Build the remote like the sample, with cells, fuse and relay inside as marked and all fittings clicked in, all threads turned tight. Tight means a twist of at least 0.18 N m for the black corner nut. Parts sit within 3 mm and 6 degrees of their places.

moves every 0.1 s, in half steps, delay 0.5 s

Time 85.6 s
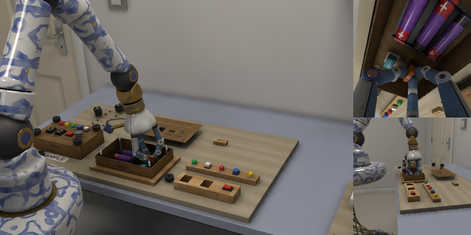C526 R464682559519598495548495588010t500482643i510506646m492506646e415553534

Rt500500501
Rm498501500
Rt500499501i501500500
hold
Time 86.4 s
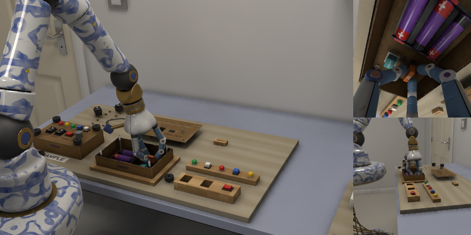C526 R464682559519598495548495588022t500481646i517510646m483510647e415553534

hold
hold
hold
hold
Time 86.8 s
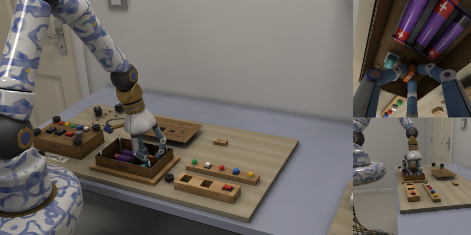C526 R464682559519598495548495588023t500480647i517510647m483510646e415553534

hold
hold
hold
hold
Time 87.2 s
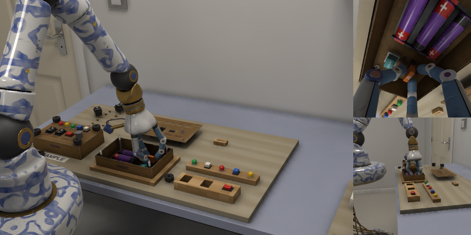C526 R464682559519598495548495588023t500480647i517510647m483510646e415553534

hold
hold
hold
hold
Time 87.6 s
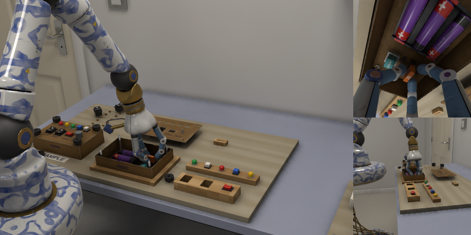C526 R464682559519598495548495588023t500480647i517510647m483510646e415553534

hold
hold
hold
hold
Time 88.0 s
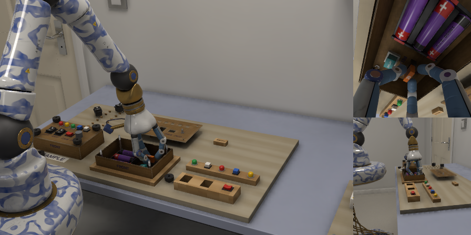C526 R464682559519598495548495588023t500480647i517510647m483510646e415553534

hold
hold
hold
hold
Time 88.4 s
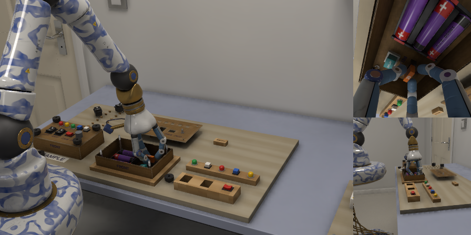C526 R464682559519598495548495588023t500480647i517510647m483510646e415553534

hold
R500478500t500501500i499500500m501500500
R499456498501504502500t500505500i496498500m504498500
R493452488504522507500
